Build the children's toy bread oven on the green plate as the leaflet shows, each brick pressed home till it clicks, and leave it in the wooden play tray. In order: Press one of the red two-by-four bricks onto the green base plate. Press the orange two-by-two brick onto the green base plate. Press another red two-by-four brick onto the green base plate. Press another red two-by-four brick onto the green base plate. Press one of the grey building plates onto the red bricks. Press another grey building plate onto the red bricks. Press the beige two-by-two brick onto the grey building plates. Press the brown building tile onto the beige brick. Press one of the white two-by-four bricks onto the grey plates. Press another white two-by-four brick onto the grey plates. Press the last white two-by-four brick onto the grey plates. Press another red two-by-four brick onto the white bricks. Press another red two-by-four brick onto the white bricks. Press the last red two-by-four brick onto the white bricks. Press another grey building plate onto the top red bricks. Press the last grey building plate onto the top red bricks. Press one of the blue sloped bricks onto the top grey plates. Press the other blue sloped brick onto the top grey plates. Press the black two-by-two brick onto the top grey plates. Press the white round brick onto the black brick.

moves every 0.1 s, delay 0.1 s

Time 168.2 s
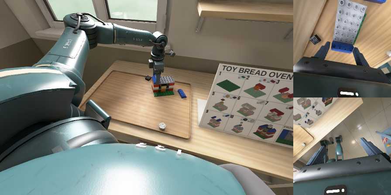C548 R610544258499600501576501435110e602484183 L514600379501600499514499401074e449528348 E540548

L501482500
L501479500
L503484499500500500503
L514491496
L528496493499499500500
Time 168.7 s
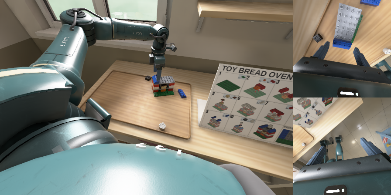C548 R610544258500600501576501435110e602484183 L517592378501600500514499401077e450526347 E540548

L543501488499498500500e538495502
L553505486500497500500e549498501
L558510484501497500500
L557515484500497500500
L550522486500497500500
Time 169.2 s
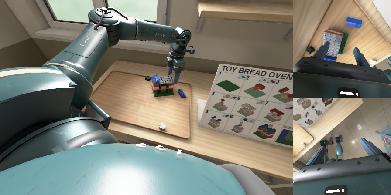C548 R610544258500600501576501435110e602484183 L543596371500600499519499402077e474527347 E540548

L542528488
L527531492
L515529496500499499500
L504522500
L501514500
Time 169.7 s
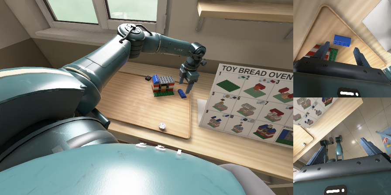C548 R610544258500600501576501435110e602484183 L556610368500600498521498402077e487536344 E540548

L500506500501500500500
L500502500
L500501500
hold
hold
L499508500
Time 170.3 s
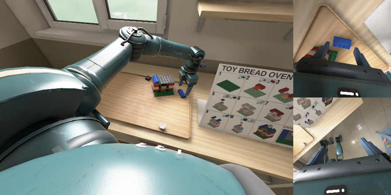C548 R610544258499600501576501435110e602484183 L556611368500600499521499402077e488536344 E540548

L499515500
L500518500
L501515500
L500512499
L500507500
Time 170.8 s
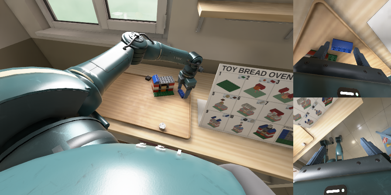C548 R610544258499600501576501435110e602484183 L555619368500600499521499402077e489540343 E540548

L500503500
hold
L500500500500500500478
hold
hold
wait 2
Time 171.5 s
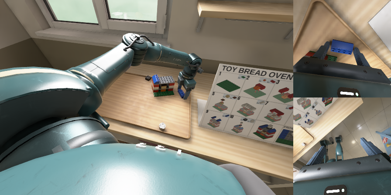C548 R610544258499600501576501435110e602484183 L555620368500600499521499402072e489541343 E540548

hold
hold
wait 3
L500490500
L499478500
L497462503500501500500
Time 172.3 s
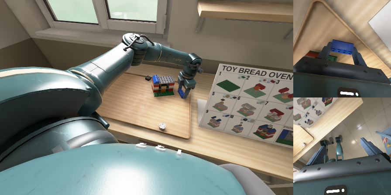C548 R610544258499600501576501435110e602484183 L555617368500600499521499402063e488539343 E540548

L493454506
L485451513500502500500
L477456517e480475505
L472466521499503500500
L471477522499504500500
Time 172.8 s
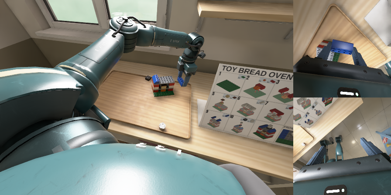C548 R610544258499600501576501435110e602484183 L548595373501600499519499402063e478527346 E540548

L474488520
L479495516500502501500
L486502511
L492506506501501500500
L497508502
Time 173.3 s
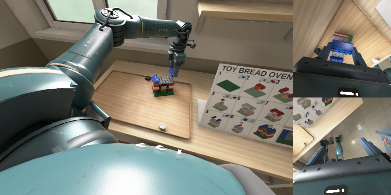C548 R610544258499600501576501435110e602484183 L537591381500600499514499401063e472526347 E540548

L499508501
hold
L501503500
hold
hold
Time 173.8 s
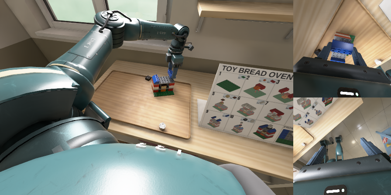C548 R610544258499600501576501435110e602484183 L537593382501600499514499401063e472527347 E540548

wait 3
L500504500
L500508500
L500512500
L500513500
L499511500
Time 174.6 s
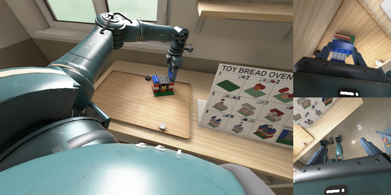C548 R610544258499600501576501435110e602484183 L537597382501600499514499401063e472529347 E540548

L500506501
L500503500
L500502500
L500502500
hold
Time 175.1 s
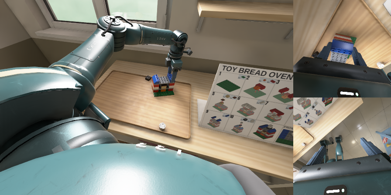C548 R610544259499600501576501435110e602484184 L537599382501600499514499401063e472530348 E540548

hold
L500506500
L499510500499500501500
L499514500
L499518500
L499518500
hold
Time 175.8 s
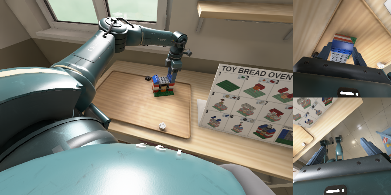C548 R610544259500600501576501435110e602484184 L537600383501600499514499401063e473531348 E540548

hold
L499508500
L499502500500500500511
L499500500
hold
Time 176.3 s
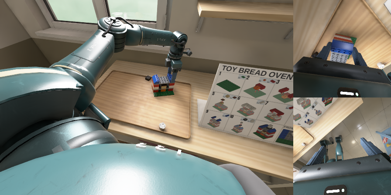C548 R610544258499600501576501435110e602484183 L537601382501600499514499401073e472531347 E540548

hold
hold
hold
L500490500
L498480502500498500471
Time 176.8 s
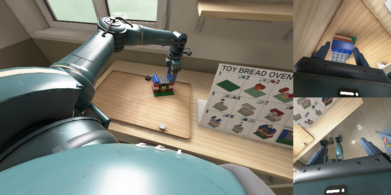C548 R610544258499600501576501435110e602484183 L537599382500600499514499401074e472530347 E540548

L488475509500491500500
L474478518500484500500
L460486526500476500500
L453496531500470500500
L450508533500468501500e477502501
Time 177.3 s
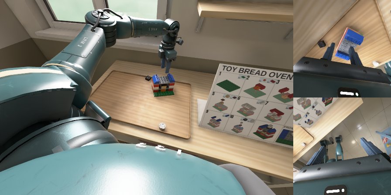C548 R610544258499600501576501435110e602484183 L522590392501600499545499411045e462527348 E540548

L452517532500470501500e482507501
L459527528500474500500e487512501
L467535522500479500500
L480536513500488500500
L490532506500494500500
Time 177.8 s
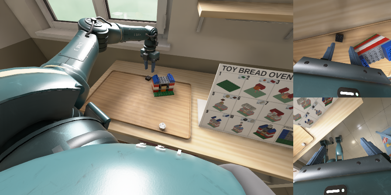C548 R610544258499600501576501435110e602484183 L503604404501600499577499437045e457533349 E540548

L497523502
L500514501
L501506500
L501502500
L500501500
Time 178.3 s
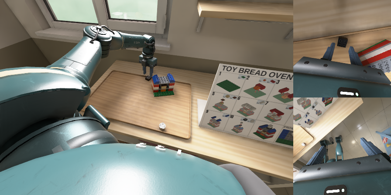C548 R610544258499600501576501435110e602484183 L503611405501600499579499438045e458537349 E540548

hold
hold
hold
L500507499
L499514499
L499518499
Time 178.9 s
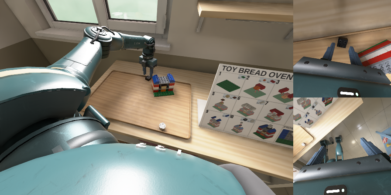C548 R610544258499600501576501435110e602484183 L503614405501600499579499438045e458538349 E540548

L500515500
L500511500500501500500
L500506500
L500503500
hold
